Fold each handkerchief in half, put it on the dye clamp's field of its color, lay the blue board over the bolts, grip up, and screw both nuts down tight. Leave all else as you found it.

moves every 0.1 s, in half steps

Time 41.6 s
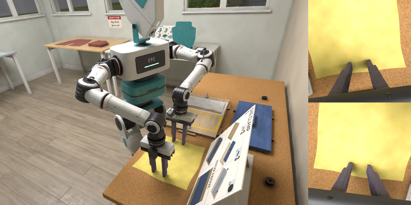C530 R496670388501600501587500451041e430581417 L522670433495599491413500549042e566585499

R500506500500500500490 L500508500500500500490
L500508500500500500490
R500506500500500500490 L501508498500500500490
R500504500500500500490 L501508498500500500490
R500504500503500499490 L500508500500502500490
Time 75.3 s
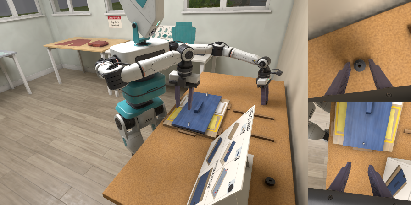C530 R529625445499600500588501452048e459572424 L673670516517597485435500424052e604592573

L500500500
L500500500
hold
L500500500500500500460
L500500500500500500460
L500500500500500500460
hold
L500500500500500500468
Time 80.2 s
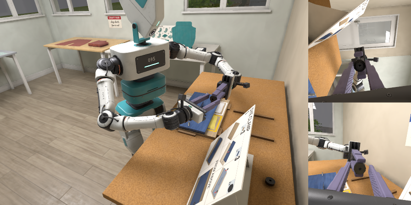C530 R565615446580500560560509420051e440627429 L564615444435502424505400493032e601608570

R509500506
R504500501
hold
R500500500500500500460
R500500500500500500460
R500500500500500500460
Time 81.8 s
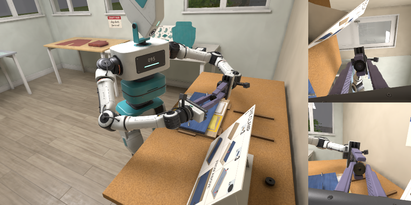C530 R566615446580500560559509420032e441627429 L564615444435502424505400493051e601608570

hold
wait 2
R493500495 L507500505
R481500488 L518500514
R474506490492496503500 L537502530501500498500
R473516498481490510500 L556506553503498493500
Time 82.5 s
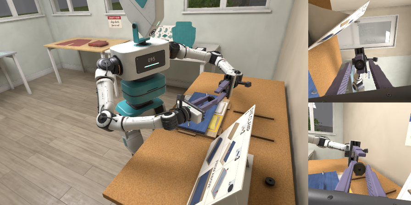C530 R563615445580501560560508420032e439627428 L567615447435502424504400493052e601607573

R477522508473486513500 L566514572504496484500
R481526514471484514500 L563520584507494477500
R484526513471484514500 L562522587509494471500
R484526513470484516500e511454483 L561524589509494467500
R485526516470484516500 L560524591509492467500
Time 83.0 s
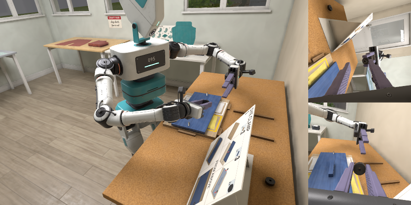C530 R557622448568530567571495430032e440616423 L587620471443522421482403486052e598597594

R483526515469484513500 L560524591509492467500
R483526515469484513500 L561524589509492467500
R484524513470486516500 L561524589510492470500
R485524511470486516500 L562524592510494470500
R483524510471484514500 L565524591509494467500
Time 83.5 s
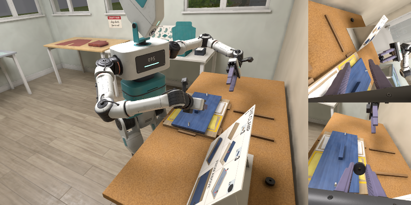C530 R553629451553558563581487443032e445606421 L604627496461544419454415475052e589584612

R483524510471484514500 L563524590509492467503e459468548
R483522510471484514500 L562522592510492470500
R483522510470484516500 L564520593510492470500
R484522509470486516500 L564522593511492468500
R484522509471486514500 L565520591509492467500
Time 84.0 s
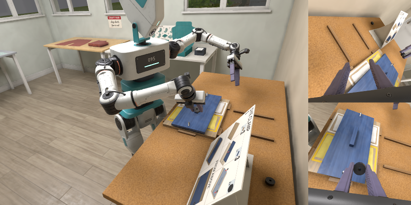C530 R548636454534580549591486460032e451597421 L622633522484560422433435464055e578576623

R484522509471484514500 L565520591509492467500
R484522507471484514500 L567520591509490467500
R484520509471484514500 L566520593510490470500e467496523
R482520508468484515500 L566518593510492470500
R483520506468486515500 L564518593509492467500
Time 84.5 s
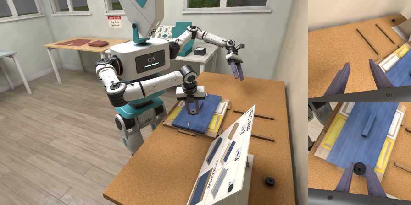C530 R543642456516595527597490479032e460590423 L640638548510568427420462454055e569573630

R483520504471486514500 L564518593509490467500
R483520504471484514500 L566516593508490469500
R485528505473486513500 L565516591510492470500
R489540506478488511500 L562516587510492470500
R492542503486492507500 L552512575508492475500
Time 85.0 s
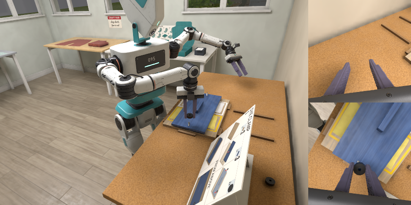C530 R539650458502600503600498494032e468585427 L658643574536566435417491445055e563576634

R497532501 L536506551505494483500
R500520500 L519504527504496491500
R500508500500500500500 L506502511501498496500
hold
hold
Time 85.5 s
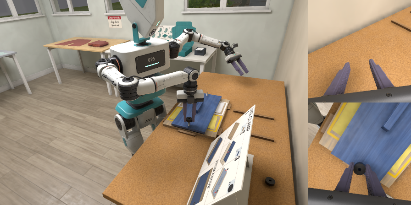C530 R539654458500600500600500495032e470587428 L663644581544564437418500443055e562579634

hold
R499502502
R499506502
R500510500
R500512500
R500512500
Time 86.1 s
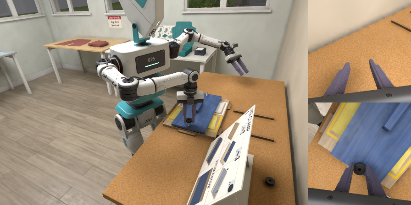C530 R539656458500600500600500495032e470588428 L663644581544564437418500443055e562579634

R500512500
R500510500
R500510500
R500512500
R500510500
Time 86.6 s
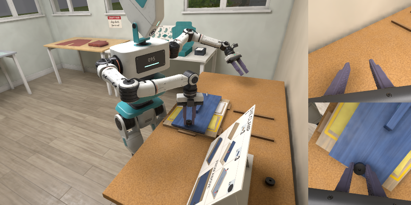C530 R539660458500600500600500495032e470590428 L663644581544564437418500443055e562579634

hold
hold
R500500500500500500514
hold
hold
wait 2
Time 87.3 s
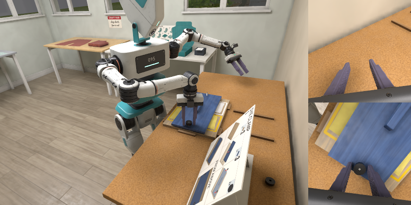C530 R539660458500600500600500495046e470590428 L663644581544564437418500443055e562579634

hold
R500496500
R500482500
R498462499
R491436494
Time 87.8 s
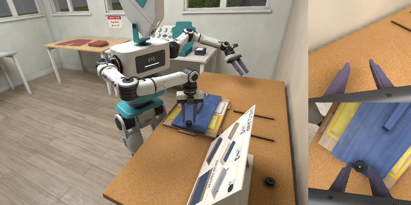C530 R538654458500600500600500495046e469588428 L663644581544564437418500443055e562579634

R476426484500502500500
R449444466500506500500
R427468451502508501503
R420480446501508503500
R426486453499508502500e425488476
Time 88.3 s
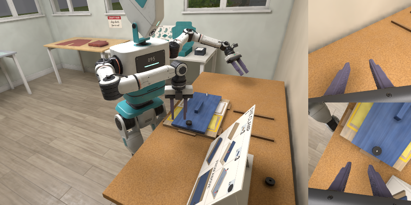C530 R522642447501600500599499489049e453582421 L663644581544564437418500443055e562579634

R447490466
R470494479501502503500
R489498491501502503500
R497500497
hold
R500500500500500500500
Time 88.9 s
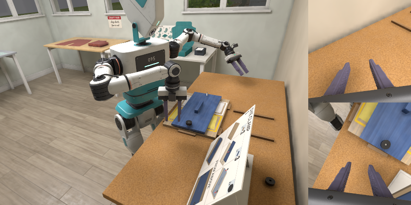C530 R516641443500600500599500487049e445581419 L663644581544564437418500443055e563578634

B500500499
B500500494
B500500485
B500500474
R498500499 L501500496 B500500465
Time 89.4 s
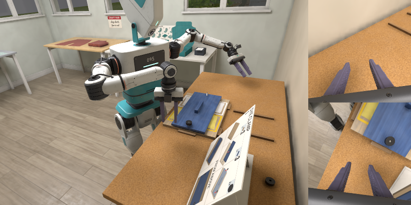C530 R510641440500600500598500481049e439581420 L665644570540564435415500448055e567578630

B499500457
B499500449
L498500499 B499500442
R498500499 L499500497 B500500436
B500500431
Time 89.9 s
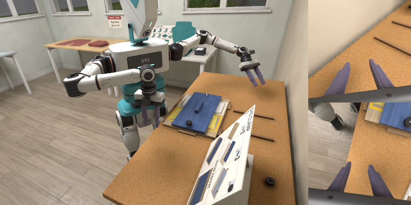C530 R486641434500600500592500460049e415581429 L667644526525564428405500467055e583578609

B499500426
B499500424
B499500422
B499500422
B499500423
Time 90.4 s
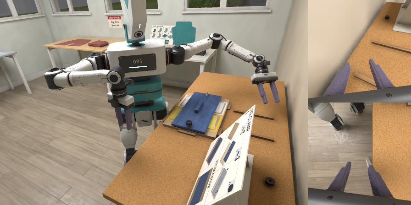C530 R454641435500600500576500435049e384581451 L653644469502565424400500497055e598578573

B500500425
B500500428
B499500433
B499500438
B500500444
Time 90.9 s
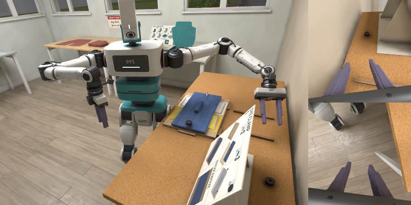C530 R427641443500600500556500417049e363581478 L628644424482564426403500523055e602578537

B500500452
B499500460
R502500501 L501500503 B499500469
B500500478
R501500498 L502500501 B500500488
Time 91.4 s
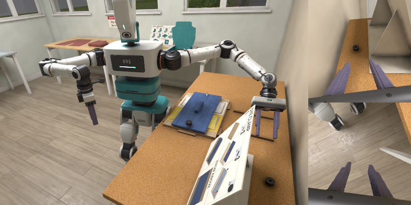C530 R415641449500600500545500411049e355581494 L612644405473565429406500535055e600578519

R501500498 L504500501
hold
hold
L498500499
hold
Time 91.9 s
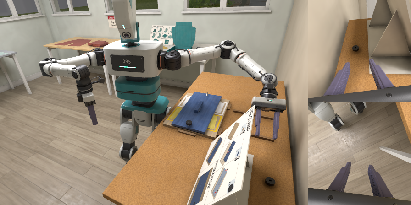C530 R415641449500600500545500411049e355581495 L612644405473564428406500535055e600578519

hold
L499504487
L497508469500500500497
L494516446
L492524428
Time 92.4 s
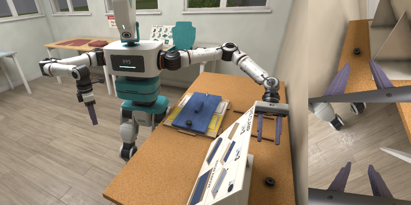C530 R415641450500600500545500411049e355581495 L611647397472564429407499536055e600580512

L489532420
L484538422498500499497
L481540430
L480542438
L477544444
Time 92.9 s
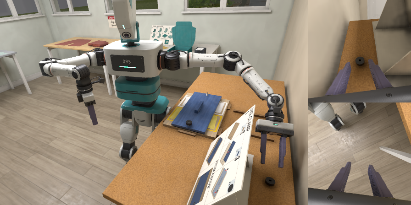C530 R415641450500600500545500411049e355581495 L606657377472564428407499536051e598586491

L480546449
L486544464
L491538479
L496526488
L499516493
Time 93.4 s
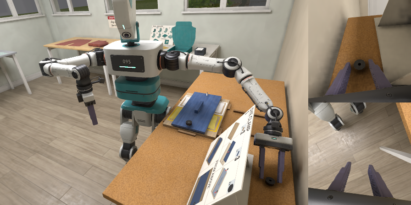C530 R415641450500600500545500411049e355581495 L603667369472564428407500536051e594590479

L499508497
hold
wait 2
L500500500500500500460
L500500500500500500460
L500500500501500498460
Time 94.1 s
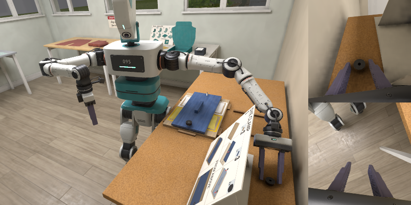C530 R415641450500600500545500411049e355581495 L603668369473564428407500536049e594590478

hold
L500500500500500500461
hold
L500498500
L501490503
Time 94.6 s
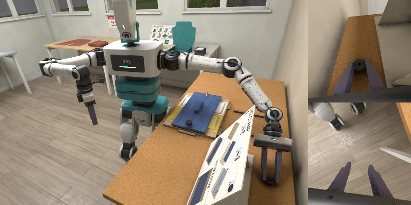C530 R415641449500600500545500411049e355581495 L603667369473564428407500536033e594590478

L503476508
L506454517
L512434529
L516424545
L521420556
